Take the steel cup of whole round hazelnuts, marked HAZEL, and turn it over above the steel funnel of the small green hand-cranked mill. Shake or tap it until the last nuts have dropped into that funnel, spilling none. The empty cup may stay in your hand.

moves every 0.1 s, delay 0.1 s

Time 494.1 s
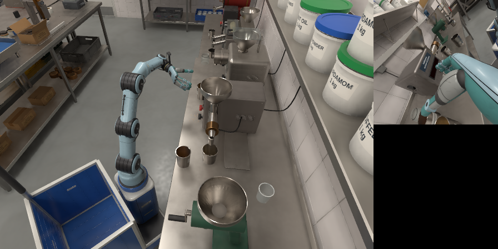C545 R508708565598519491488514402114t518487647i525624648m505625649r485625645l467623622e426673499

hold
R500501493500500502500
R499502482500499506500
R498503468499498511500
R497503458499497514500
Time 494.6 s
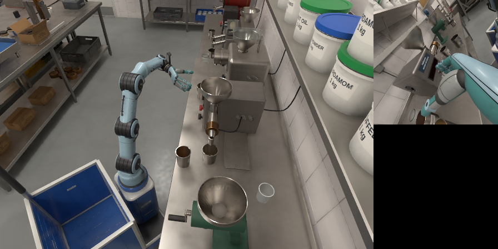C545 R508709563597522491488514402114t518487647i525624648m505625649r485625645l467623622e426672497

R495505449500497516500
R492507443500497517500
R490508439500498517500
R489509437500498517500
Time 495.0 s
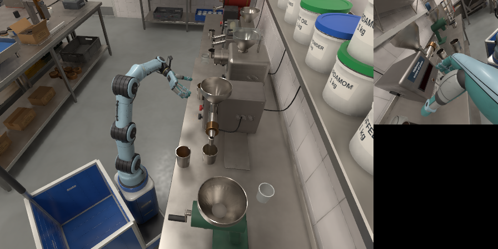C545 R505712543591541496490511401114t518487647i525624648m505625649r485625645l467623622e422664479

R487509438500498516500
R486509438501498514500
R485510439501498513500
R484510438500499512500
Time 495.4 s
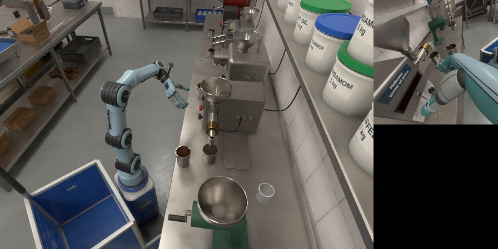C545 R501716521582557499492510401114t518487647i525624648m505625649r485625645l467623622e416659457

R484510439500499512500
R483510439500500511500
R483510439500500509500
R482510440500500508500
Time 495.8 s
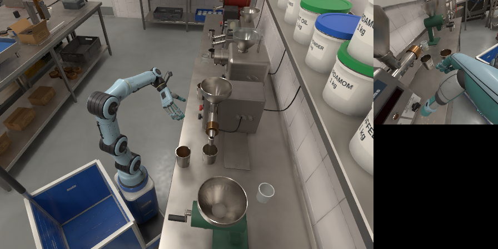C545 R494721499573568500492509401114t518487647i525624648m505625649r485625645l467623622e407659436

R482510440499500507500
R482509440499501506500
R482509439498502505500
R482508440497502504500
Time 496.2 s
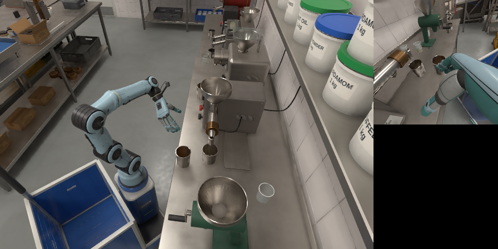C545 R488724477568573501492508401114t518487647i525624648m505625649r485625645l467623622e396662417

R482507440496503503500
R483506439495504501500
R484504442495505500500
R486503448495505499500
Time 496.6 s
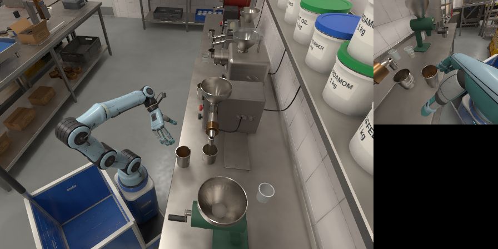C545 R482727455566575495489504401114t518487647i525624648m505625649r485625645l467623622e382669403

R488502456
R490502464498503499500
R492501476
R496500488499502500500
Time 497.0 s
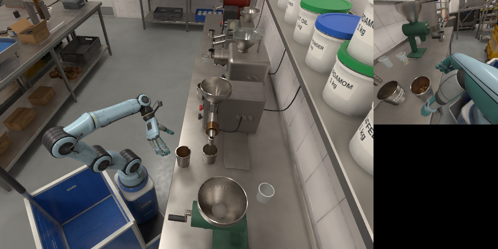C545 R477728439566574491485501401114t518487647i525624648m505625649r485625645l467623622e368676397

hold
hold
hold
R508506499t500502501i500498501m500498500r500498500l500499501
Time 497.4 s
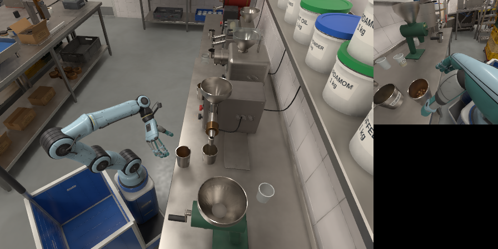C545 R477728437566575489484500401114t518487647i525624648m505625649r485625645l467623622e365677396

R516513498t500505501i500495501m500495500r500495500l500497502
R523522496500501499500t500504501m500495500
R526526495t500506500i500495500m500495500r500495500l500497501e502492536
R529530495t500506500i500496500m500495500r500495500l500496502e507493537
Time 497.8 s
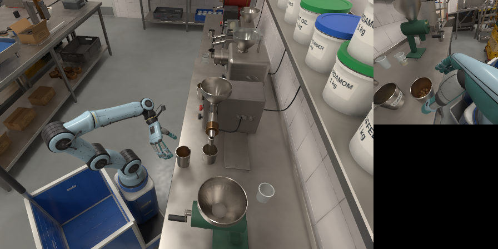C545 R482734436566574489484500401110t518492648i525619650m505620649r485620645l467619624e364675403

R528530495i500496500m500495500r500495500l500495502
R526528496t500505500i500496500m500495500r500495500l500495502
R521523497t500505500i500496500m500495500r500495500l500495502
R517518498t500505500i500496500m500495500r500495500l500495502
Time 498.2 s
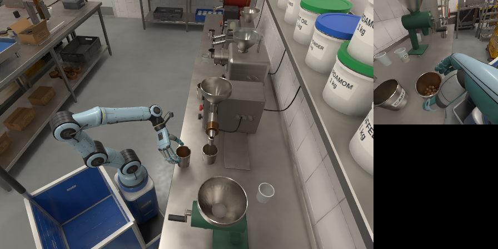C545 R492744434566574489483500401096t518499648i525613650m505614649r485614645l468609629e368672416

R512513498t500505500i500496500m500495500r500495500l499494501
R507507499t500505500i500496500m500495500r500495500
Rt500505500i500496500m500495500r500495500
R501501500t500505500i500496500m500495500r500495500l500497499
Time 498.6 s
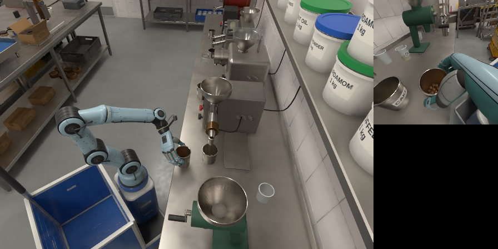C545 R496749434566574489483500401085t518505648i525608649m505607649r485608645l467602630e372670421

Rt500505500i500496500m500495500r500495500l500496500
Rt499500500i500496500m500495500r500495500l500496500
Rt500499500i500496500m500495500r500495500l500495500
Ri500496500m499500500r500495500
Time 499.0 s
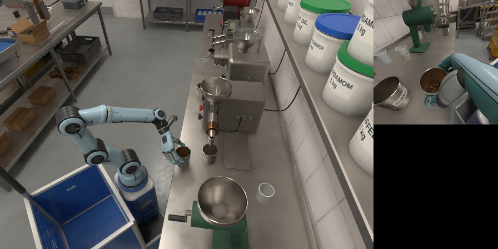C545 R496749434566574489483500401077t518508648i525603649m505602649r485601645l467598630e372670422

Ri500496500m500501500r500495500l500496500
Ri500496500r500495500l500495500
Ri500496500r500495500l500495500
Rt500508500i500497500m500498500r499500500l500506500
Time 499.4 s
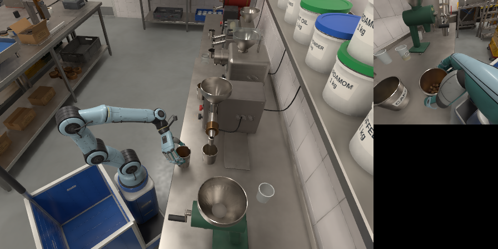C545 R496749434566574489483500401076t518506648i525599649m505602649r485595645l467591630e372670422

Rt501523499i500491499m500494499r500501500
Rt502536496i500485499m500490499
Rt502536495i500482498m500490499r501495500
Rt502536494i499479497m500487498r500493499l500499500
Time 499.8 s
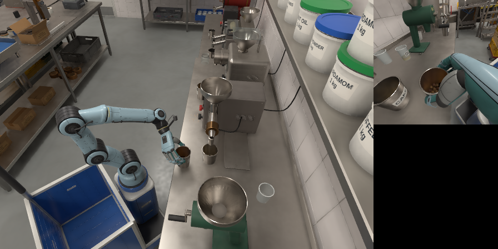C545 R496749434566574489483500401071t518512648i525599649m505602649r485597645l467598630e372670422

R500498499i499478497l500497500
R501491494499500498500
R503482487497499496500
R505472480496498493500
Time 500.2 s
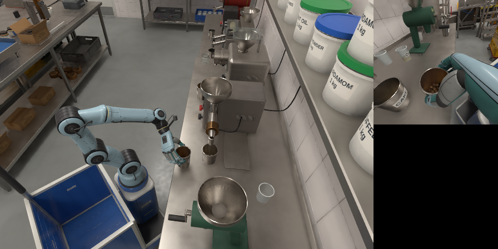C545 R497747433567573488484500401070t518512648i525599649m504601649r485595645l467596630e371670422

R506464474494497491500
R506457470492497489500
R506452467491498488500
R507450466490498488500
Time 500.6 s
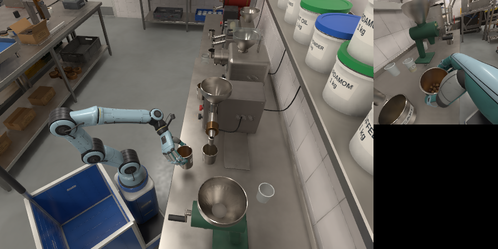C545 R499736425574566487487495401070t519512648i525599649m504601649r485595645l467595630e362673423

R507449466489498488500
R506449466487498489500
R505448466486498489500
R505448466486497490500t500535494
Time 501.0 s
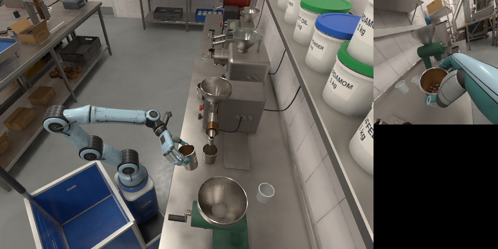C545 R503715411583552481489482402070t519512648i525599649m504601649r485595644l467595630e351676431

R504448466486497491500
R504447467485497492500
R503447467484498494500
R503447468484497496500
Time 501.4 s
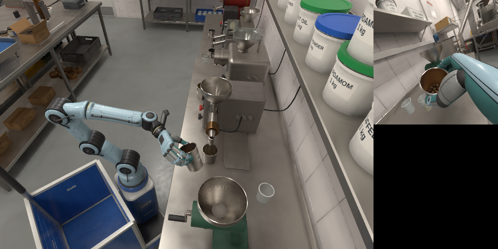C545 R505696399589539477490466406070t518511648i525598649m504601649r485595644l467595630e347678447

R503446467484497497500
R502446467484497499500
R502446467485498501500
R501446466486498503500
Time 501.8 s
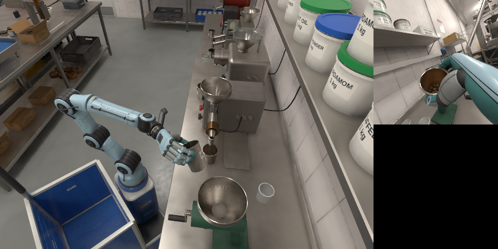C545 R506677387591533474494449414070t518511648i525598649m504601649r485595644l467595630e352677464

R502446464486499505500
R502449461487499508500
R503452460488500510500
R503464465491500509500
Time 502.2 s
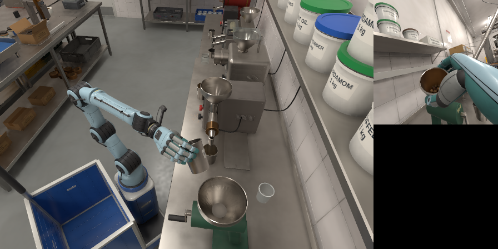C545 R507661375589535471499437423070t518511648i525598649m504601649r485595644l467595630e365673475

R503475473494501507500
R503484480496501506500
R504486481497501506500
R504486481497501506500
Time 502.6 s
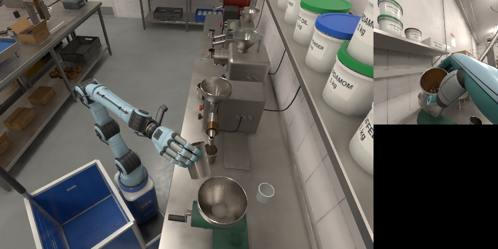C545 R508651364585542467507431428070t518511648i525598649m504601649r485595644l467595630e377669475

R505487481497501506500
R505490480497501507500
R506492478498501508500
R507493477498502508500
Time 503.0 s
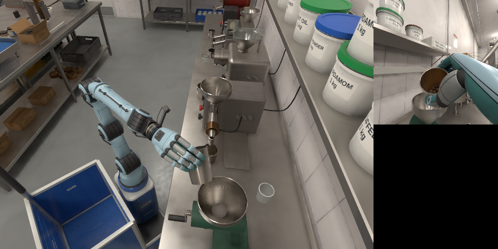C545 R510647356580548465513429431070t518511648i525598649m504601649r485595644l467595630e383664472

R507493477498502508500
R510493471497502510500
R515495458497503514500
R520498447497504518500
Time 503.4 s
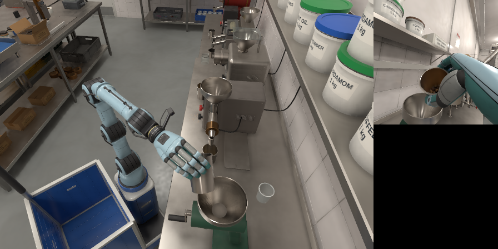C545 R512645346573557462520429433070t518511648i525598649m504601649r485595644l467595630e390661467

R523501442497506519500
R522503444496506518500
R521505448495506517500
R518505456495506515500
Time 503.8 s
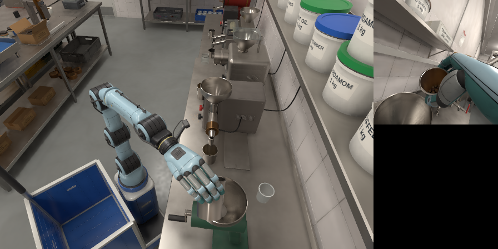C545 R520646326555571456532433433070t518511648i525598649m504601649r485595644l467595630e405658450

R516505464495505512500
R511503475496504508500
R506501486
Rt499536493m501488498r502494499
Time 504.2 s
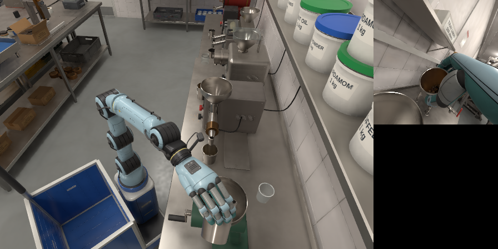C545 R525648313542576450538435434070t518511648i525598649m504601649r485595644l467595630e416657438

hold
hold
hold
hold
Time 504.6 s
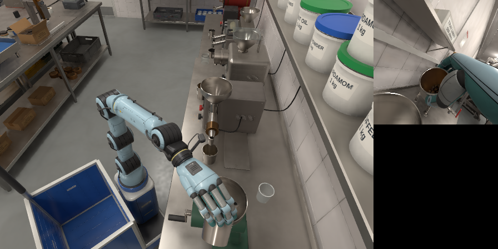C545 R525648313542575449538435434070t517511648i525598649m505601649r486595644l467595630e417658437

hold
hold
R500501502495499505500
R500503504491498509500t501536494
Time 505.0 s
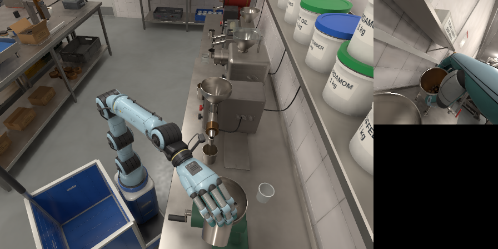C545 R525648313542575449538435434070t517511648i525598649m505601649r486595644l467595630e416658437

R501505506487497512500
R501506506485497514500
R501506507484497515500
R501507508484497515500
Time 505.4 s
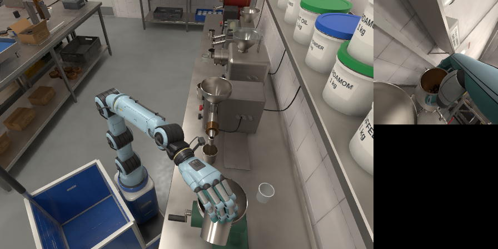C545 R525650314532572438550432447070t518511648i525598649m505601649r486595644l467595630e415657439

R502506508484497515500
R502506509484497516500
R503506509483497516500
R503507508484498516500
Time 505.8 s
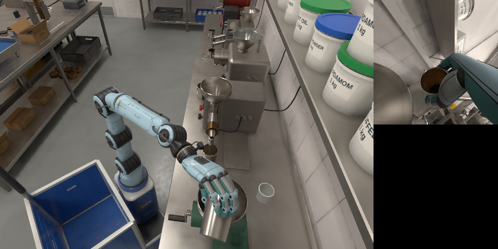C545 R525651316523564427563433461070t518511648i525598649m505601649r486595644l467595630e413657441

R504505509484499515500
R504504509484499515500
R504504508483499516500
R503502508483499516500
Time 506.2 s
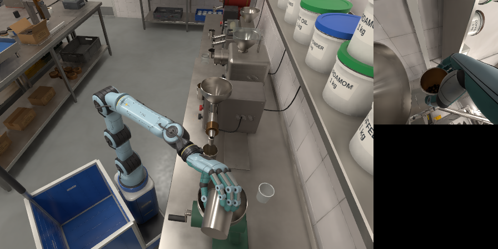C545 R526654319512550414578442477070t518511648i525598649m505601649r486595644l467595630e411658443

R504503508483500516500
R504503509484500516500
R504502509484501516500e498497502
R504501509484501516500
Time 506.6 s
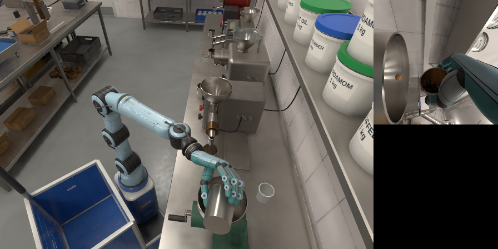C545 R527654321505535406587453487070t518511648i525598649m505601649r486595644l467595630e410658444

R505501509483501516500
R505501509483502516500t503539493i499479497m500487498r499496500l500498500
R504501509483502516500
R504502509484502516500
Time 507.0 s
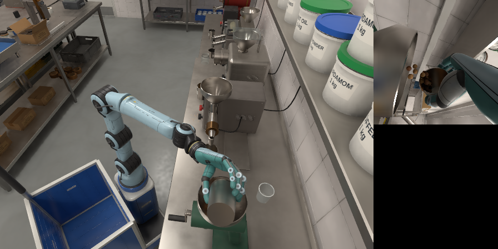C545 R528653324498512401595471494070t519511648i525598649m505600649r485595645l467594630e410657444

R504500509484503516500
R504499509484503516500
R504499508484503516500
R502499508484504515500
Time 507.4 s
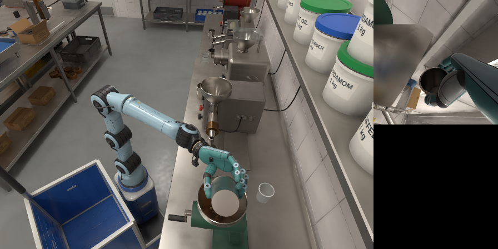C545 R530652328494491401599490495070t519511648i525598649m504600649r485595645l467594630e410657444

R502500507484504515500
R502501507485504515500
R501500506486504515500
R500497504487504513500
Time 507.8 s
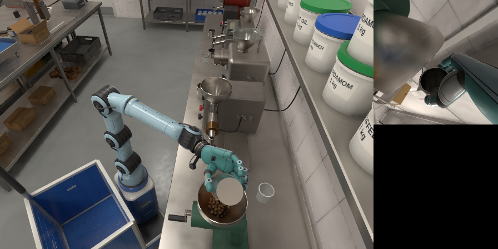C545 R530652331493471405599507490070t519511648i525598649m504600649r485595645l467594630e410657444

R500485502491503508500
R500475501
R500489501
R500509500
